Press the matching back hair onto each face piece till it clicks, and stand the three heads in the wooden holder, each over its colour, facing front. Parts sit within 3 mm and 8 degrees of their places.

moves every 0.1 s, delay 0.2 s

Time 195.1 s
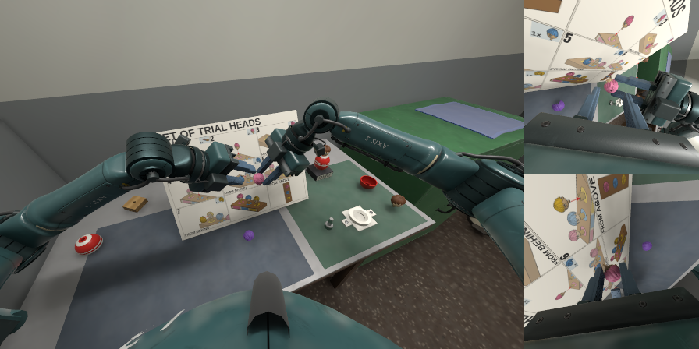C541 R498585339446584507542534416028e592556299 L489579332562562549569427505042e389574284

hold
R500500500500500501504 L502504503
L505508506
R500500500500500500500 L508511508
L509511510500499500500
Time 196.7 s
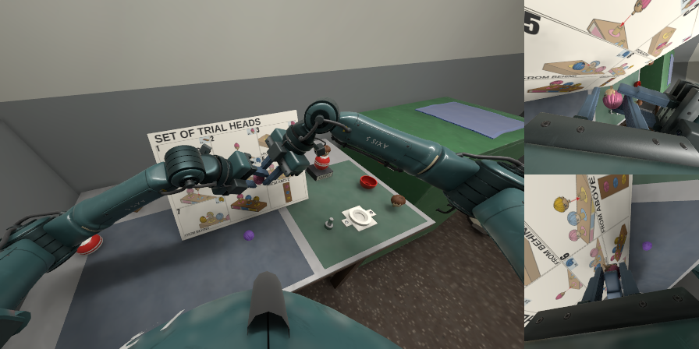C541 R498585339445583507542535416028e592557299 L497587339561562550569428505039e397580288

L500500500500500500495
L500501500500500500495
hold
hold
hold
L499500500499500501507
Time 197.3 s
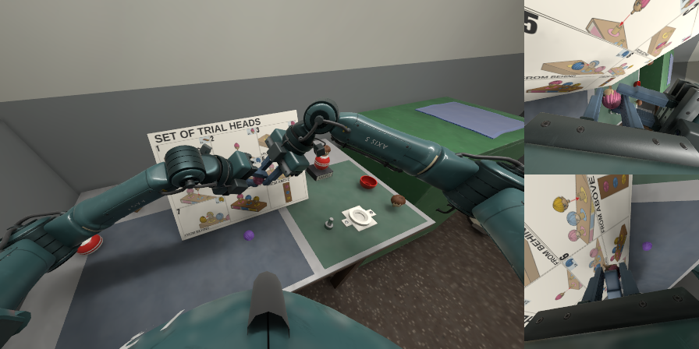C541 R498586339446584507542535416028e592557299 L497587339561561550568427505030e398581288

hold
L500500500500500500500
hold
hold
hold
R501500500500500500514
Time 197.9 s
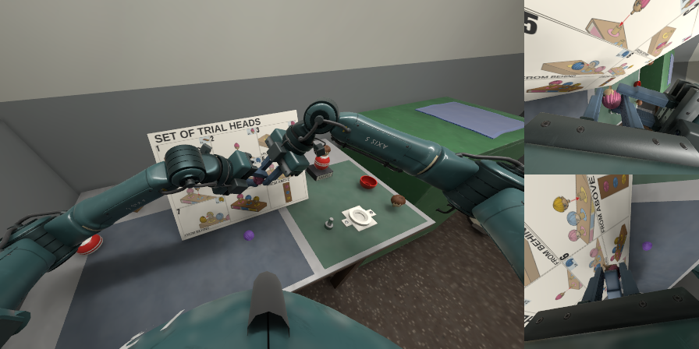C541 R498586339445584507542535416028e592557299 L497587339561562550569428505031e398580288

hold
hold
L500500500
R502496499
R507489499
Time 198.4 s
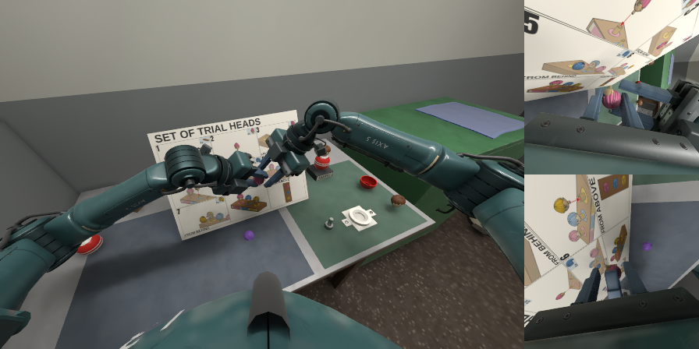C541 R498585339445583507542535416042e592557299 L497587339561562550569428505031e398580288

R512482498
R517477497
R524477495502502498500
R533481491506505494500
R539486490510508490500 L499490501
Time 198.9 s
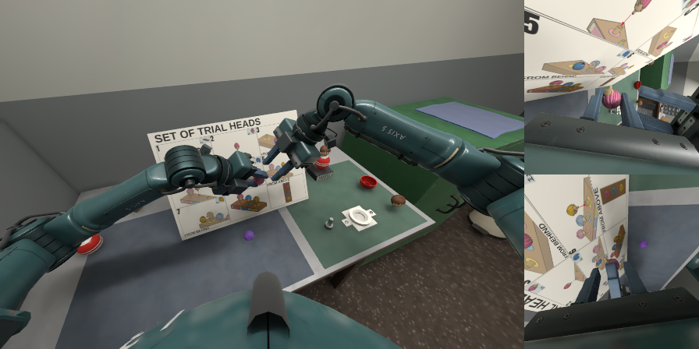C541 R504578338446584508542535416042e595554298 L497588339561562550569428505031e398580288

R541489489513510488500 L497473505500499500500
R542492488513511487500 L491456508499498501500
R543494487513511487500 L485445510499496501500
R540495487511509489500 L477443511496493499500
R532497489508507491500 L471447511492488497500
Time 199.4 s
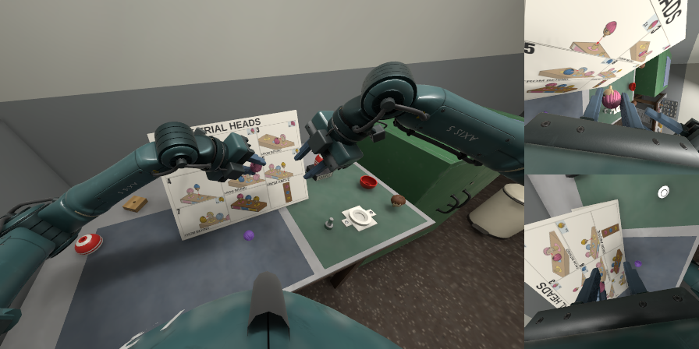C541 R525571332466588532536544418042e608546289 L495575341560562550569428507031e398575291

R521498493505504494500 L466454511488484495500
R509500497 L462460512487482494500
L458466513487481494500
R500500500500500500500 L455471514488480494500
L453476515488480493500e489487494
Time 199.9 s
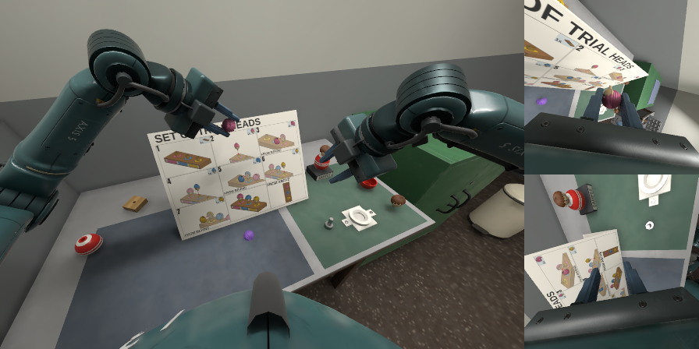C541 R537570328479587545534549420042e616543280 L476548348550568553556427540031e394558295

L451480517488480492500e489490493
Re500497500 L449486519488480492500e489492492
L449492520488481491500
L449499521488482490500
L449506522488483490500
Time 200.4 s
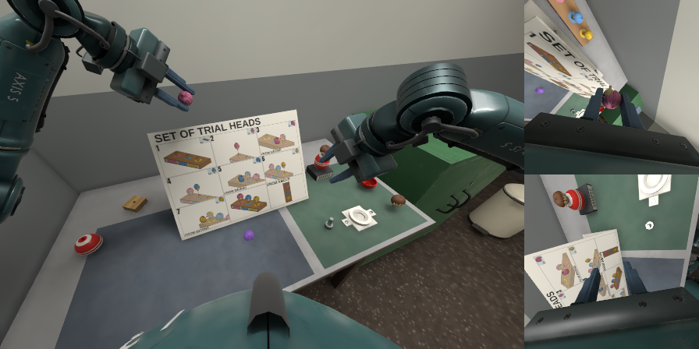C541 R537570328479587545534549420042e616543280 L452539356542573554529433568031e390553292

L451513523488484489500
L453521523488485488500
L458530522488487488500
L462538520487489489500
L470546516486490489500
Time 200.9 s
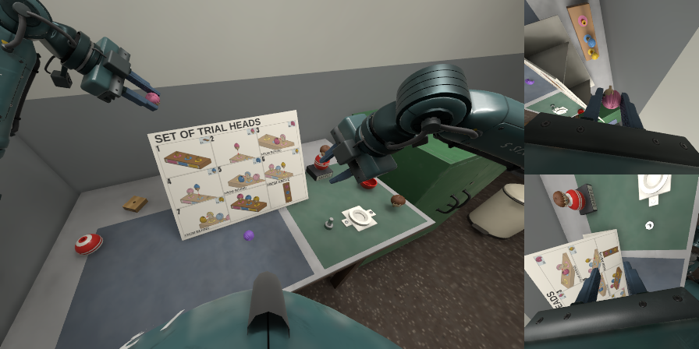C541 R537570328479587545534549420042e616543280 L427545367542576549494448585031e385553288

L478552512486491490500
L486557507486491492500
L494560502485490494500
L499561498485489495500
L502561496487490496500
